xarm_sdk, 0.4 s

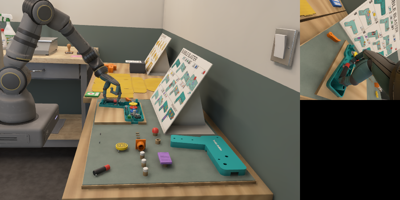R 415 167 50, -3 -26 -97, 98 -19 2, 30, tips 13 9 105, 13 65 105, 5 38 53. Base. Camera 451 -1063 442, 11 95 -30, 99 -9 5
arm.set_servo_cartesian([415.3, 167.4, 50.0, 179.0, 15.0, 78.5])
arm.set_gripper_position(318)
arm.move_thumb(12.6, 8.6, 104.5)
arm.move_index(12.8, 65.1, 105.5)
arm.move_middle(5.4, 37.5, 53.2)
base.move(0.0, 0.0, 0.0)

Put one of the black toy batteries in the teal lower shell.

arm.set_servo_cartesian([414.8, 167.0, 45.4, 178.8, 15.1, 78.3])
arm.set_gripper_position(161)
arm.move_thumb(13.7, 19.6, 103.9)
arm.move_index(13.8, 54.3, 104.2)
arm.move_middle(5.4, 37.1, 53.5)
base.move(-0.2, -0.1, 0.0)
